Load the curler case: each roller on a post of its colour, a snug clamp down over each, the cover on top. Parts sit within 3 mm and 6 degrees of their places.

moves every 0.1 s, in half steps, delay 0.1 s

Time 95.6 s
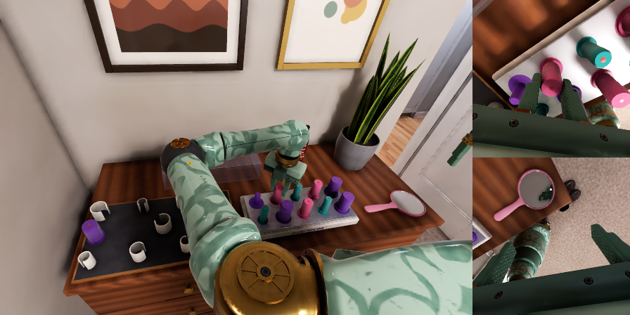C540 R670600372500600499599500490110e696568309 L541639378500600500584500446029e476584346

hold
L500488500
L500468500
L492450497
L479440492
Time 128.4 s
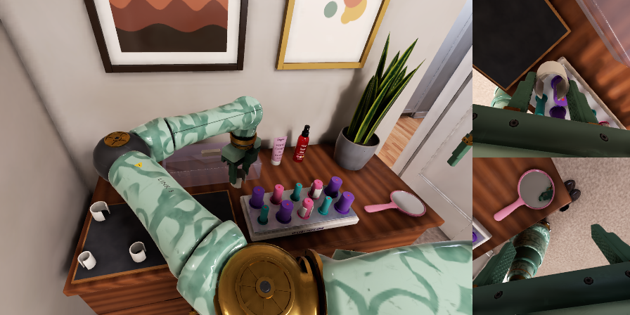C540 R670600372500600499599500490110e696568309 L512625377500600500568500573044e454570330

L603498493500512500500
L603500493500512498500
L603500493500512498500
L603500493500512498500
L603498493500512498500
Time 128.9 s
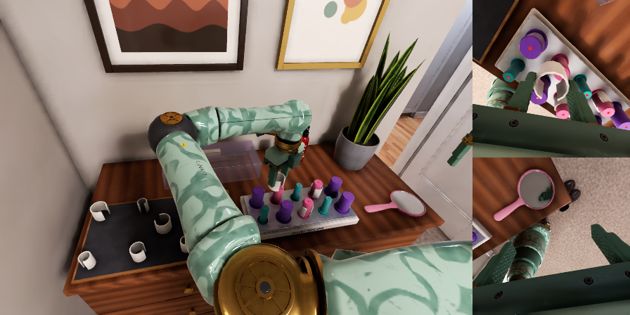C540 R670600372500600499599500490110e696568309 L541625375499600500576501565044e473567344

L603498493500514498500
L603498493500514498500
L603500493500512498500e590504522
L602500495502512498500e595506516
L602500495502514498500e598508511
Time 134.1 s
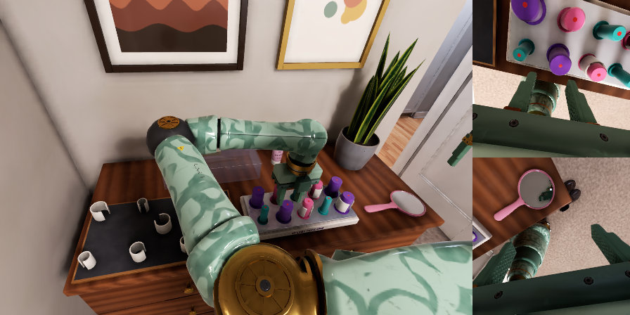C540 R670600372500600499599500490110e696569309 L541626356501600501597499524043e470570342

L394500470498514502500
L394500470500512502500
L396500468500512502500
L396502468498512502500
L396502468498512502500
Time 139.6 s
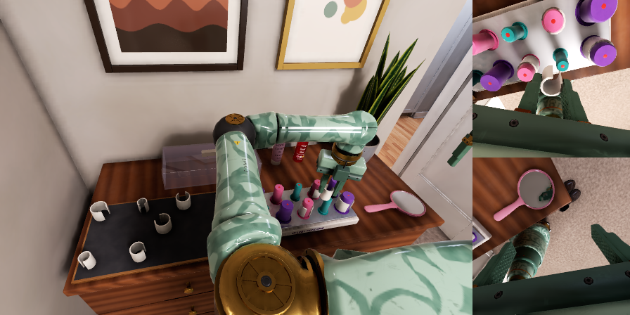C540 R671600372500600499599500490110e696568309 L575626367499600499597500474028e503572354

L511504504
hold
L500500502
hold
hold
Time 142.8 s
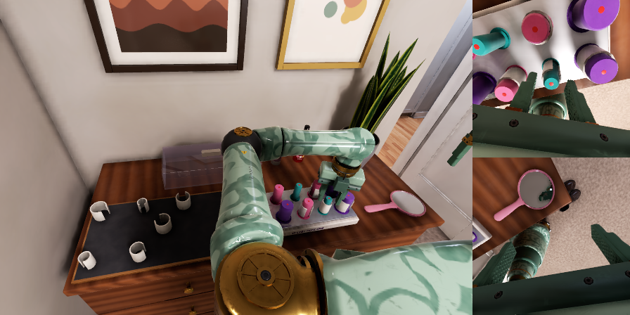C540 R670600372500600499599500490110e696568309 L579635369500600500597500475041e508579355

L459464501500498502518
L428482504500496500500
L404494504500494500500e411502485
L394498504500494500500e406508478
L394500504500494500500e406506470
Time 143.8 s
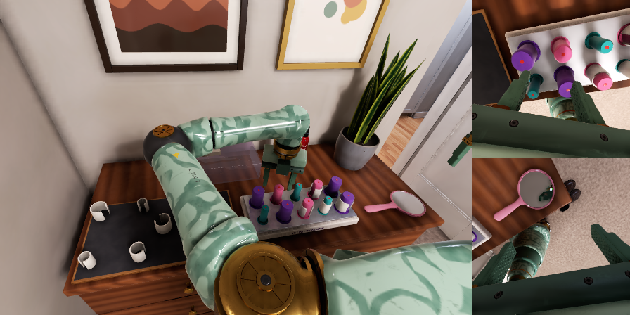C540 R670600372500600499599500490110e696568309 L534626371500600500599500483059e468574341

L392498504500494500500
L392500504500494502500
L394500504500494502500
L393500506500494502500
L393500506500494502500
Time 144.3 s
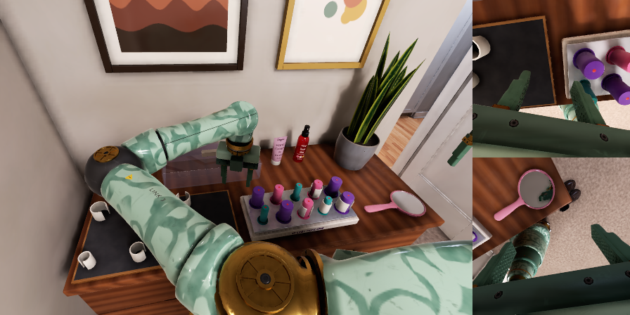C540 R670600372500600500599500490110e696568309 L504626372501600500599499488059e450575324

L393500506500494500500
L395500506500494500500
L404506504500494502500
L418518504500494502500
L440548504
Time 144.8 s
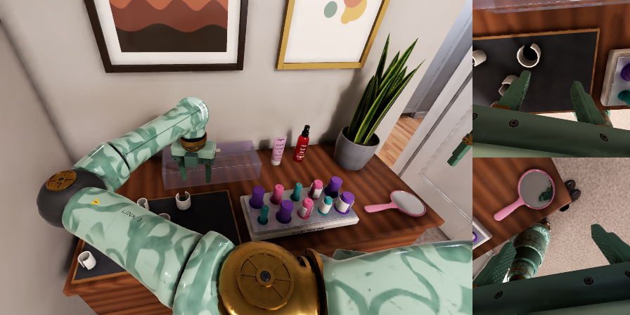C540 R670600372500600500599500490110e696568309 L475626373501600500600499494059e441576310

L463572502
L482568499
L494548499
L500524500
hold
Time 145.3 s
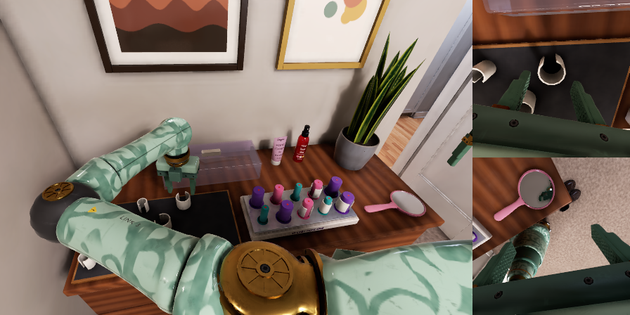C540 R670600372500600499599500490110e696568309 L465642374500600499600500495059e440579307

hold
hold
L500500498
L500502498
L500510500
L500518500
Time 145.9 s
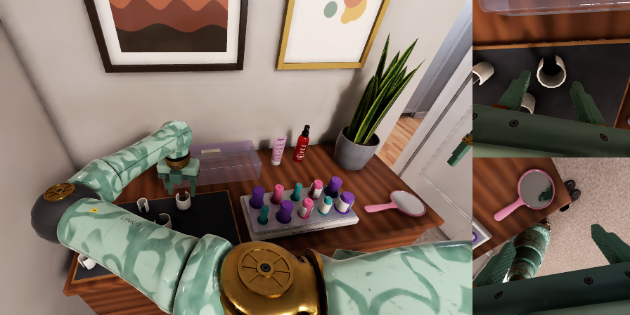C540 R670600372500600500599500490110e696568309 L465643374500600500600500495059e440579307

L500528500
L500532500
L500528498
L500520498
L500510498
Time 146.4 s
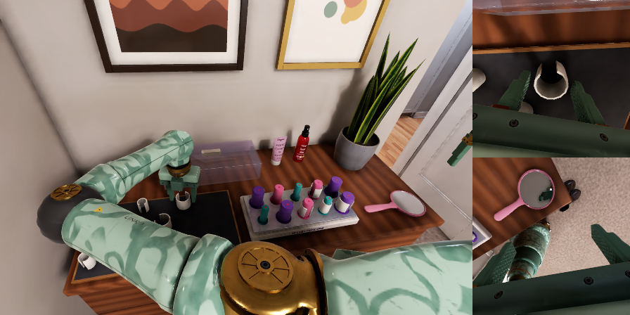C540 R670600372500600499599500490110e696568309 L465651374500600500600500495059e440581308

hold
hold
L500498500500500500460
L500498500500500500460
L500500498500500500460
L500500498500500500490
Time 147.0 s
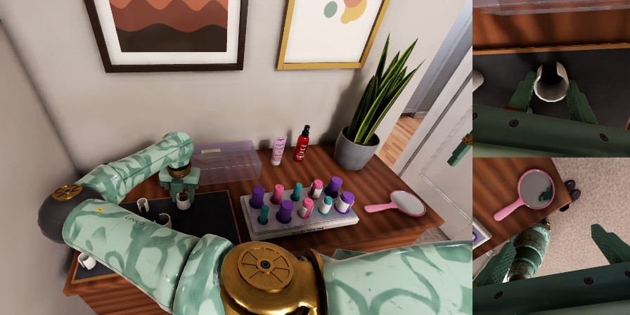C540 R670600372500600499599500490110e696568309 L465651374500600500600500495044e440582308

L500488498500500500490
L500466500500500500490
L500440500
L500418500
L516412501
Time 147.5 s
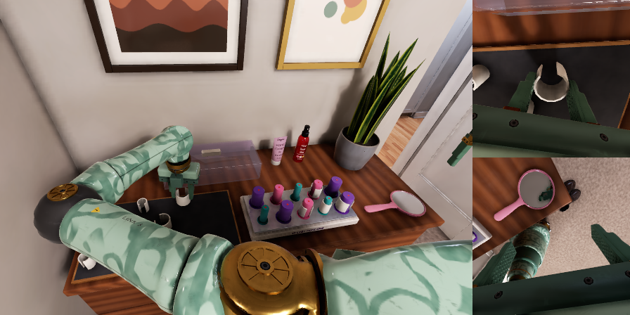C540 R670600372500600499599500490110e696568309 L465644374500600500600500495044e440580307

L542422503500500500500
L568442508500502500500
L589464511500504500500
L600480511500504500500
L602490509500504500500
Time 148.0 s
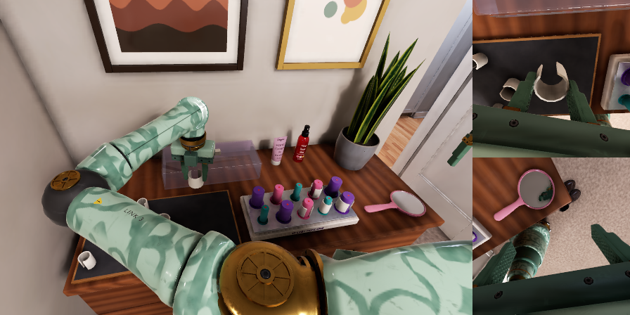C540 R670600372500600499599500490110e696568309 L479626376500600500600500494044e443577314

L604496510500504500500
L604500512500504498500
L604500512500504498500
L604500512
L604498512500504500500
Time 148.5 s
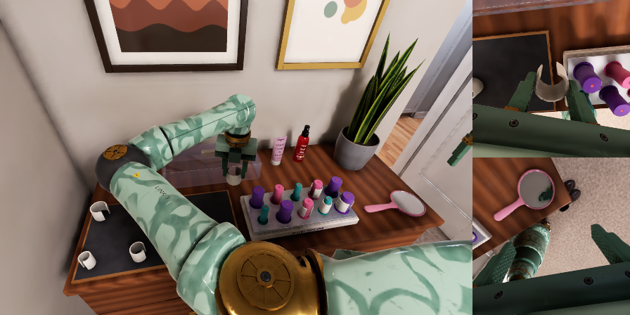C540 R670600372500600499599500490110e696568309 L508625379500600500600500490044e455576331

L604498510
L602498509500504498500
L602500511500504498500
L604500512500504498500
L604498512502504498500
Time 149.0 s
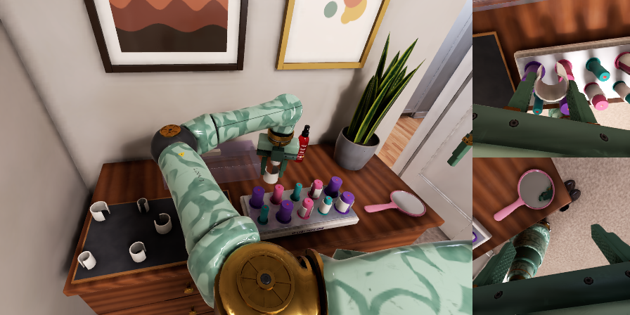C540 R670600372500600500599500490110e696568309 L537625383500600499599500487044e476575346

L604498512502504498500
L604498512502504500500
L602498511500504500500
L602500511500504498500
L602502511502504498500
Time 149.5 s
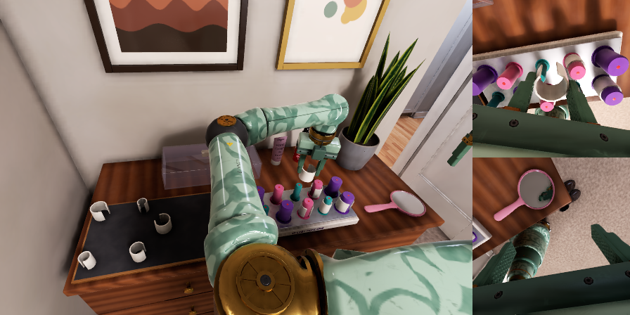C540 R670600372500600499599500490110e696568309 L566625386499600499599501483044e502573354

L600502511502504498500
L584506508502504498500
L558510506
L532508505
hold
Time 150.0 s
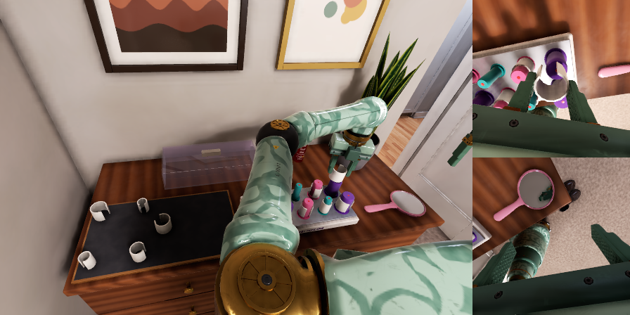C540 R671600372500600499599500490110e696568309 L590626389499600500598501480044e528574353

hold
hold
hold
L500504498
L500510498
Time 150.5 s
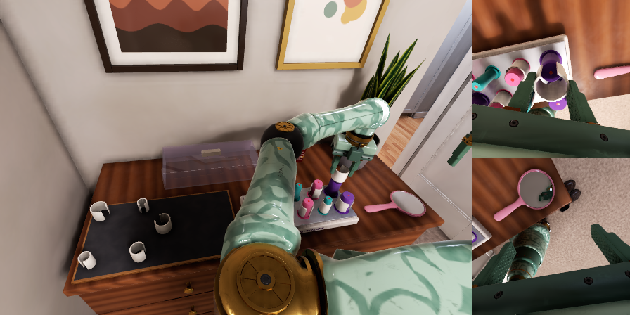C540 R670600372500600499599500490110e696568309 L591627389500600500598500480044e529574353

L498518498
L498524500
L500530500
L500538500
L500552500
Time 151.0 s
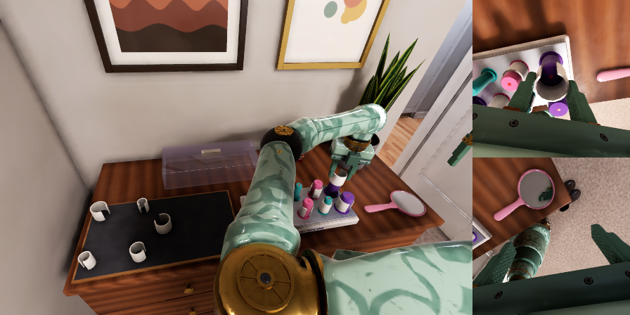C540 R670600372500600500599500490110e696568309 L591632389500600500598500480044e529577353

L500558500
L500554500
L502548500
L502538500
L500530500
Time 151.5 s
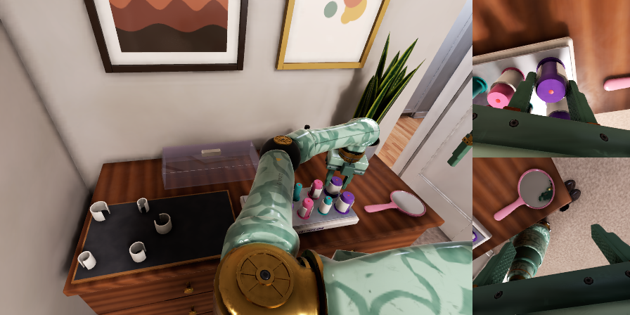C540 R670600372500600500599500490110e696568309 L591642389500600500598500480044e530584352

hold
L500520500498500500500
hold
hold
L502512498
L502506498498500500513
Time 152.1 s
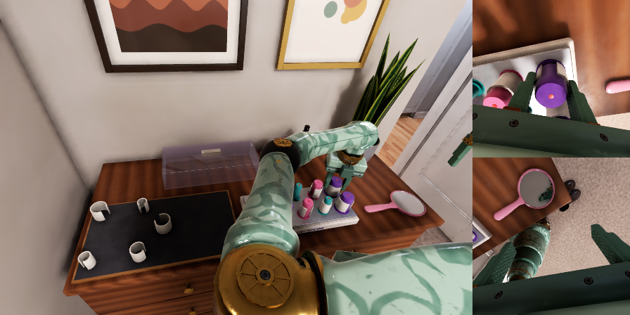C540 R670600372500600500599500490110e696568309 L591644389500600501598500480044e530584352

hold
L500500500
hold
L498494500
L498476500
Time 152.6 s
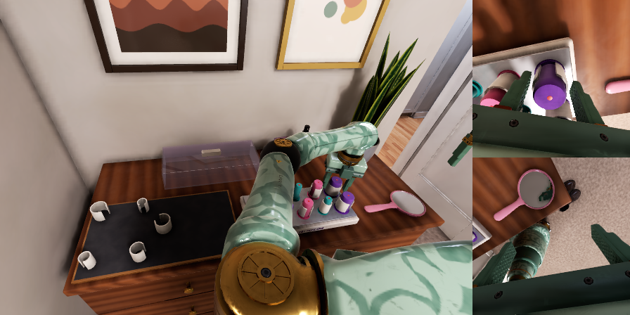C540 R670600372500600500599500490110e696568309 L591644389500600500598500480057e530585352

L498454500
L500434498
L494424497
L475436492500496500500
L450456485500492500503
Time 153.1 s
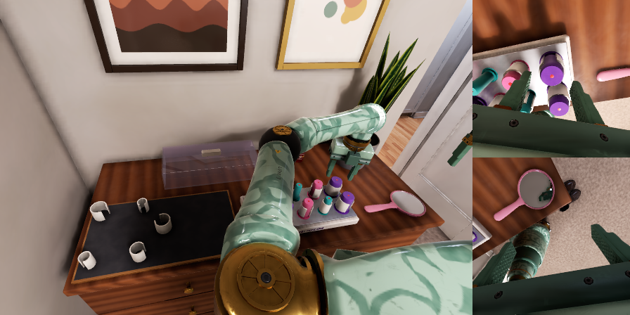C540 R671600372500600500599500490110e696568309 L590629389500600500598500480057e528577353

L423476479500486500500
L401488473498478502500
L393498471498476502500
L393500471498478500500
L396500470498478500500
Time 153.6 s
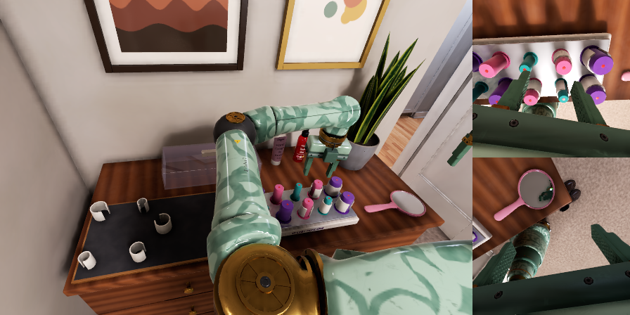C540 R670600372500600499599500490110e696568309 L567624383500600501600500497060e503571354

L394502470498478502500e399498473
L394502470498478502500e401502465
L396502470498478502500
L396500470498478502500
L394500470498478500500
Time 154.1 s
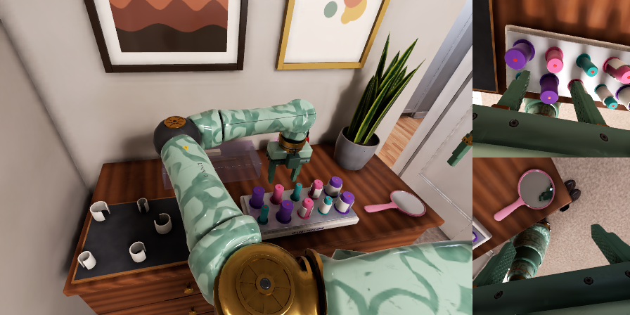C540 R670600372500600499599500490110e696568309 L538624375500600501598500518060e475570346

L394502470500478500500
L395502472500478502500
L395500472498478502500
L395500472498478502500
L394502470500478502500
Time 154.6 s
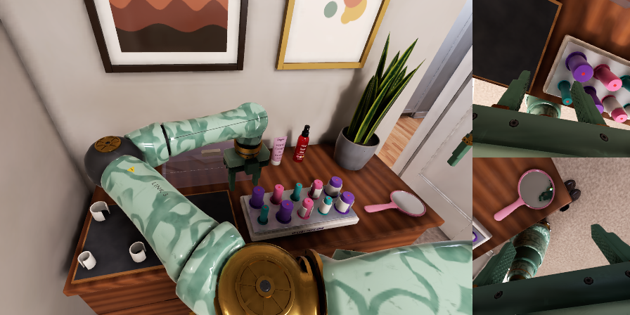C540 R670600372500600499599500490110e696568309 L509624367501600500593499538060e452570327

L394502470500476502500
L395500472498478500500
L395500472498478500500
L395500472500478502500
L395502472500478502500
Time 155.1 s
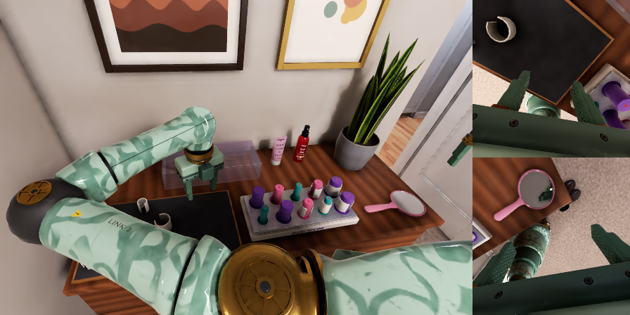C540 R670600372500600499599500490110e696568309 L480624359501600500582499557060e438573303

L399514473500476502500
L409530474500478502500
L430556482500484500500
L453576488
L477568492
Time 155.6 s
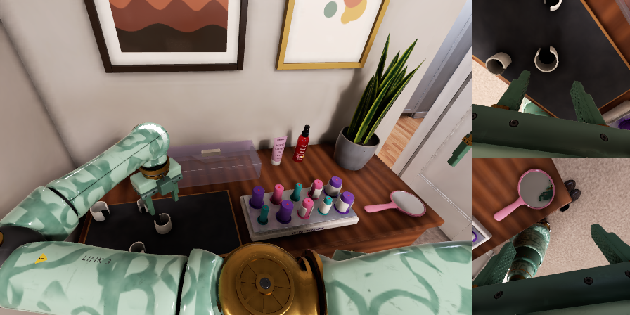C540 R670600372500600500599500490110e696568309 L456634352501600500570499571060e434575284

L492548497
L500524500
L500506500
hold
hold
hold
